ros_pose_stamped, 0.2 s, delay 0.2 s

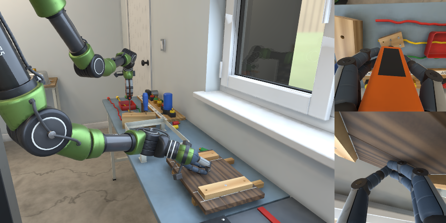R 603 34 58, 73 21 -65, -56 74 -38, 0, tips 0 -6 144, 12 3 144, -12 5 146. L 358 785 167, 0 0 -100, -8 100 0, 35, tips 0 27 144, 12 -26 146, -12 -26 146. Base. Camera 344 -666 511, 16 94 -31, 99 -17 0
right_pose: {position: {x: 0.6031, y: 0.0336, z: 0.0576}, orientation: {x: -0.358, y: 0.836, z: -0.051, w: 0.413}}
right_gripper: {position: 0.0000}
right_thumb: {thumb_x: 0.0000, thumb_y: -0.0056, thumb_z: 0.1442}
right_index: {index_x: 0.0115, index_y: 0.0028, index_z: 0.1441}
right_middle: {middle_x: -0.0115, middle_y: 0.0051, middle_z: 0.1455}
left_pose: {position: {x: 0.3577, y: 0.7854, z: 0.1666}, orientation: {x: -0.040, y: 0.999, z: 0.000, w: 0.001}}
left_gripper: {position: 0.0351}
left_thumb: {thumb_x: 0.0000, thumb_y: 0.0266, thumb_z: 0.1443}
left_index: {index_x: 0.0115, index_y: -0.0257, index_z: 0.1459}
left_middle: {middle_x: -0.0115, middle_y: -0.0256, middle_z: 0.1459}
base: {forward: 0.0000, left: 0.0000, turn_left: 0.000}

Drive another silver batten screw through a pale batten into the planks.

right_pose: {position: {x: 0.6027, y: 0.0327, z: 0.0548}, orientation: {x: -0.358, y: 0.837, z: -0.051, w: 0.412}}
right_thumb: {thumb_x: 0.0000, thumb_y: -0.0041, thumb_z: 0.1441}
right_index: {index_x: 0.0115, index_y: 0.0062, index_z: 0.1461}
right_middle: {middle_x: -0.0115, middle_y: 0.0043, middle_z: 0.1458}
left_pose: {position: {x: 0.3575, y: 0.7845, z: 0.1593}, orientation: {x: -0.040, y: 0.999, z: 0.000, w: 0.000}}
left_gripper: {position: 0.0200}
left_thumb: {thumb_x: 0.0000, thumb_y: -0.0082, thumb_z: 0.1283}
left_index: {index_x: 0.0115, index_y: 0.0027, index_z: 0.1357}
left_middle: {middle_x: -0.0115, middle_y: 0.0019, middle_z: 0.1356}
base: {forward: 0.0001, left: 0.0001, turn_left: 0.000}
